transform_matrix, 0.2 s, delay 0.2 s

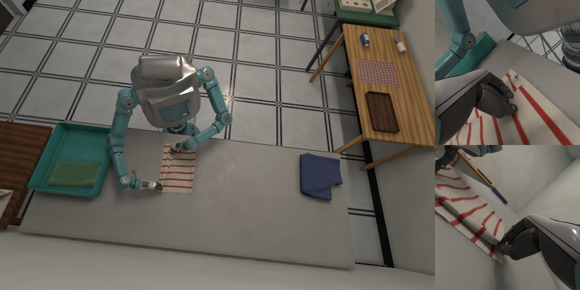R 530 -279 831, 24 35 -90, 44 79 42, 0, tips 17 42 123, 22 55 125, 5 53 124. L 323 -76 816, -1 -3 -100, 50 87 -3, 15, tips 15 -32 125, 21 -61 125, 4 -62 125. Base. Camera 885 -111 2195, -33 21 -92, 41 91 6
right matrix: -0.865 0.438 0.243 0.530 0.500 0.792 0.351 -0.279 -0.039 0.425 -0.904 0.831; gripper: 0.000; thumb: 0.017 0.042 0.123; index: 0.022 0.055 0.125; middle: 0.005 0.053 0.124
left matrix: -0.868 0.497 -0.013 0.323 0.497 0.867 -0.025 -0.076 -0.001 -0.028 -1.000 0.816; gripper: 0.015; thumb: 0.015 -0.032 0.125; index: 0.021 -0.061 0.125; middle: 0.004 -0.062 0.125
base: 0.000 0.000 0.000

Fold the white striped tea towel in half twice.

right matrix: -0.865 0.439 0.243 0.530 0.500 0.792 0.351 -0.279 -0.039 0.425 -0.904 0.831; thumb: 0.017 0.056 0.118; index: 0.021 0.045 0.121; middle: 0.005 0.049 0.122
left matrix: -0.867 0.497 -0.014 0.322 0.497 0.867 -0.026 -0.079 -0.001 -0.029 -1.000 0.815; gripper: 0.022; thumb: 0.015 -0.028 0.125; index: 0.021 -0.064 0.125; middle: 0.004 -0.064 0.125
